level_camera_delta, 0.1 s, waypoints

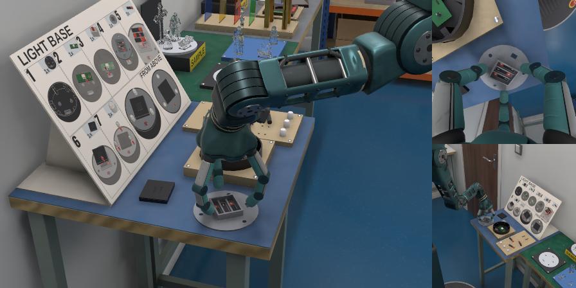R 15 569 790, 0 100 0, 30 0 -95, 68, tips 0 -42 152, 37 21 153, -36 21 153. Base. Camera 1424, 0 51 86, 100 0 0

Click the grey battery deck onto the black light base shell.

R501512500500500501501t500500500i500500500m500500500 B500500500
